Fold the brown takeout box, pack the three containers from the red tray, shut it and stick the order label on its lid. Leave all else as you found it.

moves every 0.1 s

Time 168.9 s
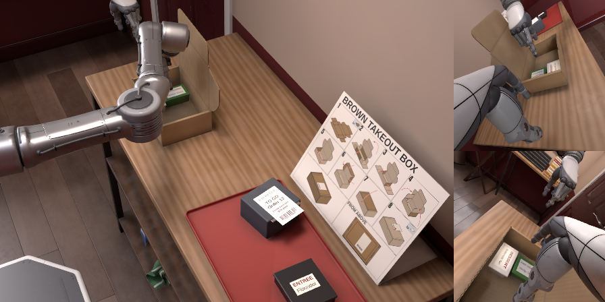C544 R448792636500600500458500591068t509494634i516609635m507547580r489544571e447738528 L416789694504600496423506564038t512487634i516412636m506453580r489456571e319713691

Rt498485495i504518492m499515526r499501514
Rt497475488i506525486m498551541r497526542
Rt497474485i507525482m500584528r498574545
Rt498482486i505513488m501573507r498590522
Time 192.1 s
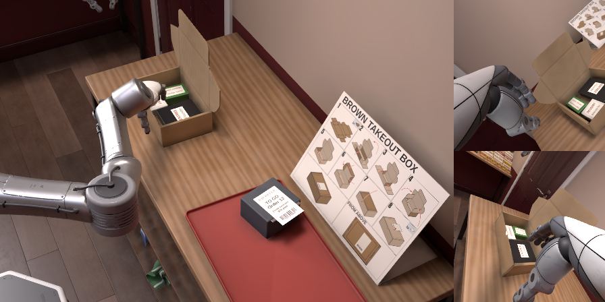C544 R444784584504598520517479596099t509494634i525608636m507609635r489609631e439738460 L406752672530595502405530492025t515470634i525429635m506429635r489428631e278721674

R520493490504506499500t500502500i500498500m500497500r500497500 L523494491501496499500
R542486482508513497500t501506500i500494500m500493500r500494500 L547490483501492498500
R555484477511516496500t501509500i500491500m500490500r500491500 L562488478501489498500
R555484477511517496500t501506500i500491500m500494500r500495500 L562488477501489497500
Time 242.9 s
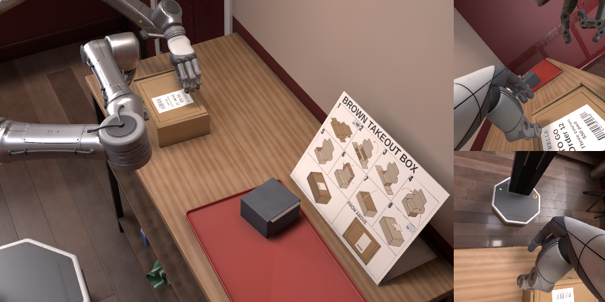C544 R434787579550587493414550512031t513518634i516583635m507547580r489544571e442730498 L468795623516591461465542584049t513482634i525416635m507417635r488416631e375727681

L507528486500501499500
L501517495
hold
hold
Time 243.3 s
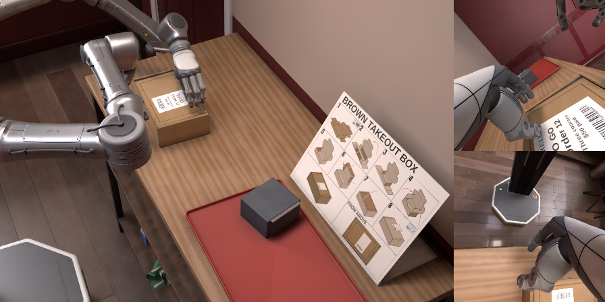C544 R434787580550586493414550512031t513518634i516583635m507547580r489544571e442730498 L470802620516591461466542584047t514480634i525416635m507417635r488416631e379734677

Lt500502500
Lt500503500
L499503500
L498505500t499503501
L498506500t499504501
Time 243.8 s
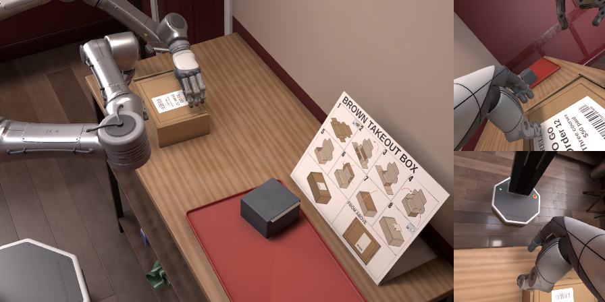C544 R434787579550586493414550512031t513518634i516583635m507547580r489544571e442730498 L470803620516591462466542584047t514480634i525416635m507417635r488416631e379734677

hold
L499506499t499506501
hold
Lt499507501
Lt499508501
L499496500
L498480501t499509501
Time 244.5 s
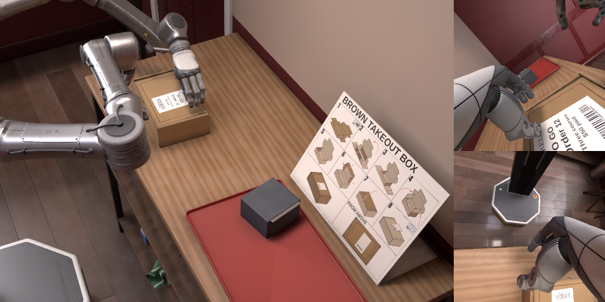C544 R434787579550587493414550512031t513518634i516583635m507547580r489544571e442730498 L470803620516591462466541584047t514479634i525416635m507417635r488416631e379733677

L494463505
L482460518t500499499
L469469533t501495499
L463479542
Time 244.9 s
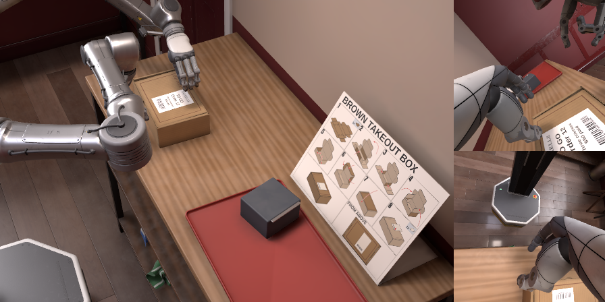C544 R434787579550587493414550512031t513518634i516583635m507547580r489544571e442730498 L465789627516591462466542584052t513485634i525416635m507416635r488416631e371723685

L462484545
L463487545e468486523
L462487545
L462486544
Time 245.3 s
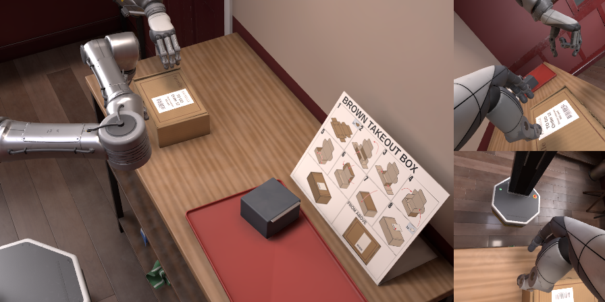C544 R434787580549587493414550512031t513518634i516583635m507547580r489544571e442730498 L450783645517591461466542584050t513483634i525416635m507416635r488416631e356717696

L461486544
L462486545
L462487545
L462487545e469493511
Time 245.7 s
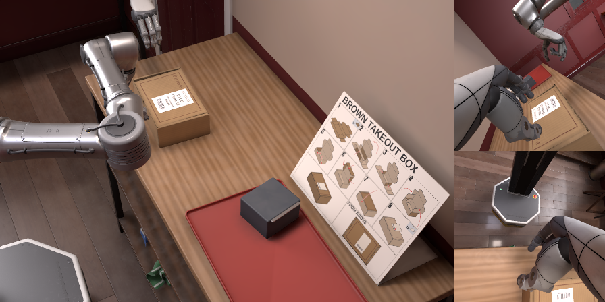C544 R434787580550587493414550512031t513518634i516583635m507547580r489544571e442730498 L437778661517591461466542584050t513483634i525416635m507416635r488416631e340713704

L464488541e473493508
L476491526
L490496510
hold
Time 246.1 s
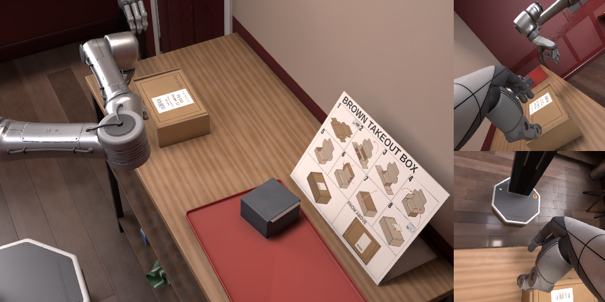C544 R434787580550586493414550512031t513518634i516583635m507547580r489544571e442730498 L425774675517590461466543584050t513483634i525416635m507416635r488416631e331711706

hold
hold
hold
hold
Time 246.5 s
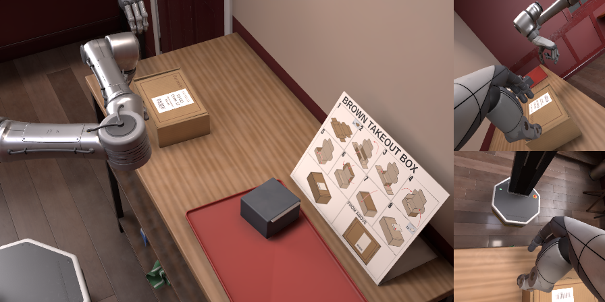C544 R434787580550587493414550512031t513518634i516583635m507547580r489544571e442730498 L425775675516591461466542584050t513483634i525416635m507416635r488416631e332711706

hold
hold
hold
hold
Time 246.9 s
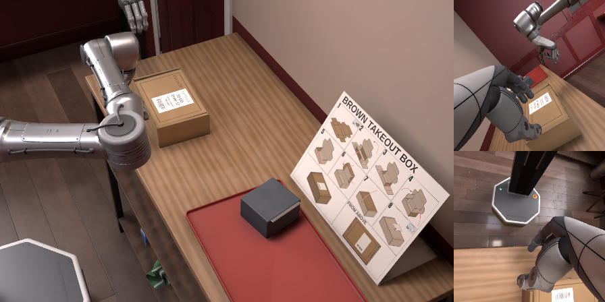C544 R434787580550587493414550512031t513518634i516583635m507547580r489544571e442730498 L425775675516591461466542584050t513483634i525416635m507416635r488416631e332711706

hold
hold
hold
hold
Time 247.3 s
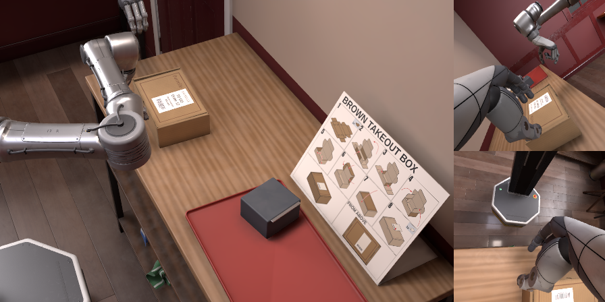C544 R434787580550587493414550512031t513518634i516583635m507547580r489544571e442730498 L425775675516591461466542584050t513483634i525416635m507416635r488416631e332711706

done
